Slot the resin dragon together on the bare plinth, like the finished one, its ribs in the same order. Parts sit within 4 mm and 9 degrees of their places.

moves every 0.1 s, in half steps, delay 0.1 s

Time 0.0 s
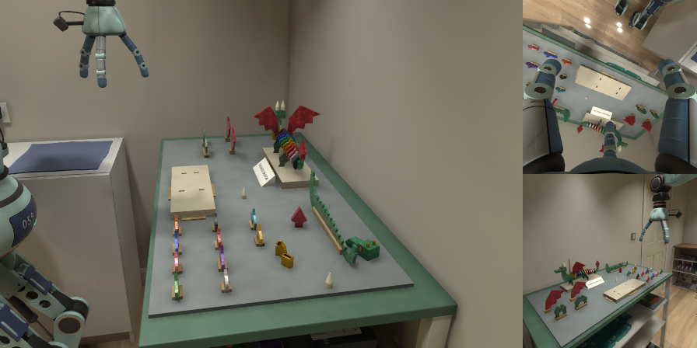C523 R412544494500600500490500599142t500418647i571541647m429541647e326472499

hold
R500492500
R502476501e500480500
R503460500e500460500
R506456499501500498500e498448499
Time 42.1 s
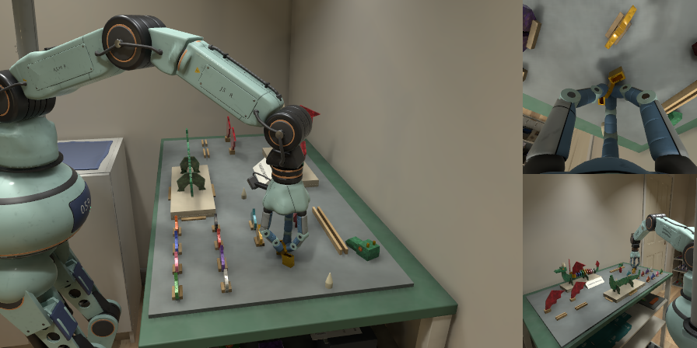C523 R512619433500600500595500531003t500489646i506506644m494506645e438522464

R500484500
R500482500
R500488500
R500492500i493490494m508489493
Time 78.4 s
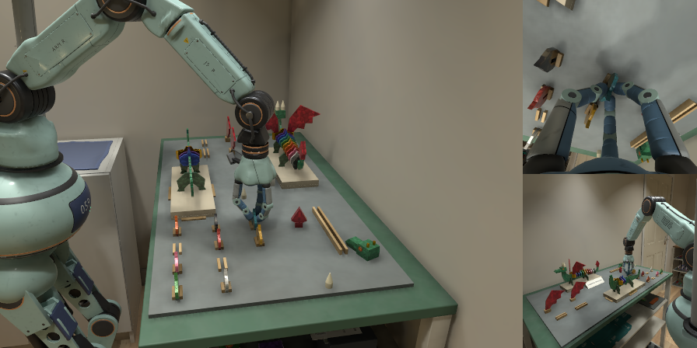C523 R496619467500600501598500518010t500488648i511507647m488507647e432501481

Rm506496499
Rt500505498i496497498m503497498
Rt500511496i491494495m508495495
Rt500514494i486491492m512492492
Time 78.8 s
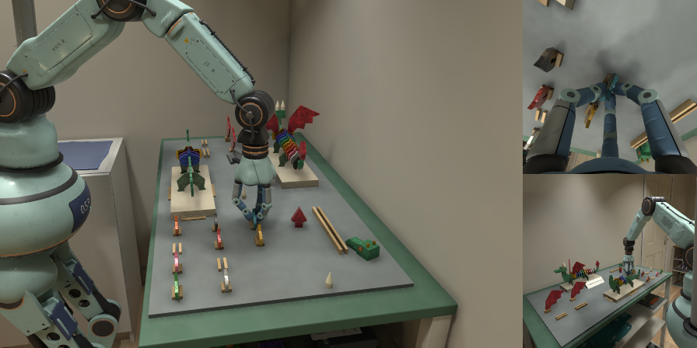C523 R496619467500600501598500518007t500487647i510507647m492506647e432501481

Rt500514493i487491492m513490491
Ri490491493
R500498500m510490491
R499484502500498500500m510489492
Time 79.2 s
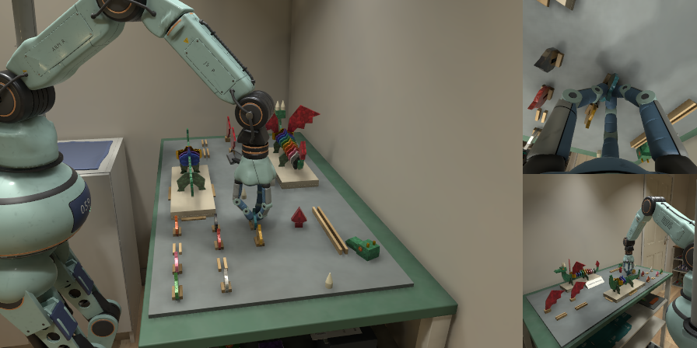C523 R496619467500600501598500518003t500489647i506506645m494506646e432501481

R496468505500496500500
R489458512500486500500
R480456520499474502500i492490494m509489493
R475452527499466502500
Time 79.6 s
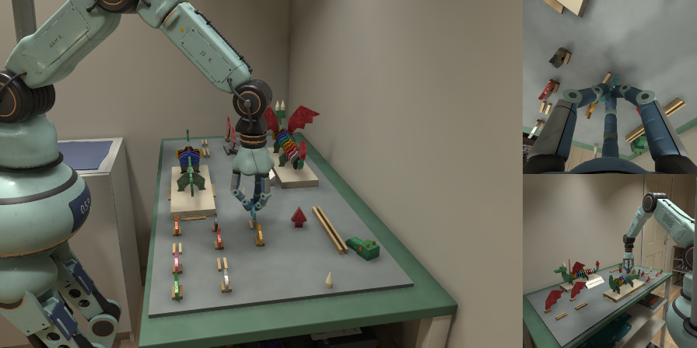C523 R494612468500600501597500525003t500489647i506506645m494505646e429497482

R473450530499464502500
R472448531499464502500
R471448533499462502500m508488493
R469452535500462503500
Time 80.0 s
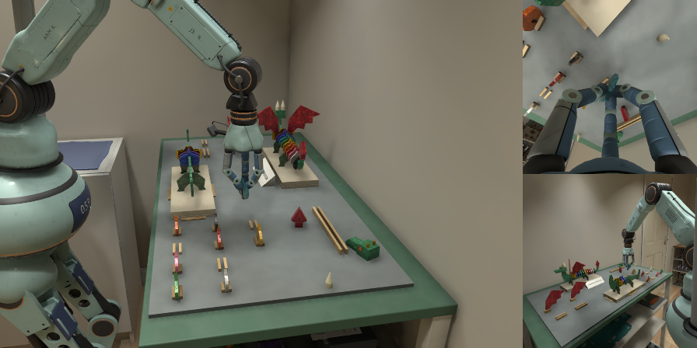C523 R489601475499600499587501550003t500489647i506505645m494505646e421488486

R468458536500462503500
R467466535499462502500
R464472538499464502500i493490494
R462478542499464502500
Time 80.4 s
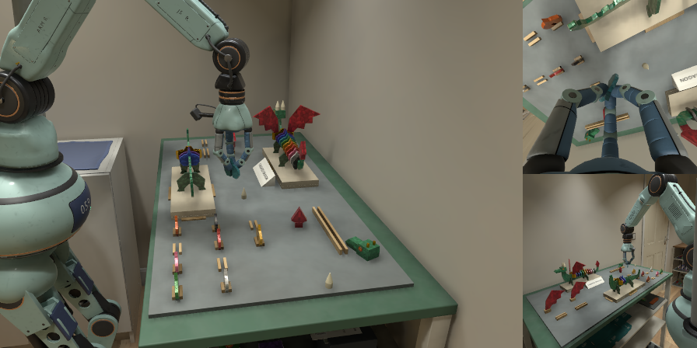C523 R481593483499600498568502573003t500488647i506505645m494505646e413480491

R460484545499462502500
R457492548499462502500
R456498550499464502500t500515492i494490494m507488493
R456500550499464502500
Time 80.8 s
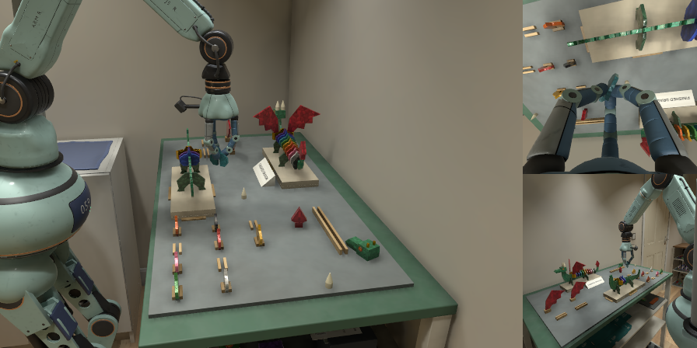C523 R472590493499600497545504589003t500488647i506505645m494505646e405475495

R456502550500462500500
R457504548500462500500
R454506548499462502500i495490495m506488493
R454508548499464502500
